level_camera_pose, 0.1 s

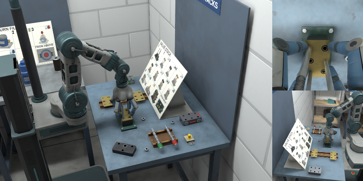R -117 1017 1378, 0 100 0, 87 0 -50, 66, tips 0 -42 157, 43 0 157, 0 42 157, -43 0 157. Base. Camera 1080, -3 54 84, 100 5 0
R471754594500600500587500450066t500500500i500500500m500500500r500500500 B500500500

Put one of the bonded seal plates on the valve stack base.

R471754594500600500587500450070t500495500i504500500m500504500r496500500
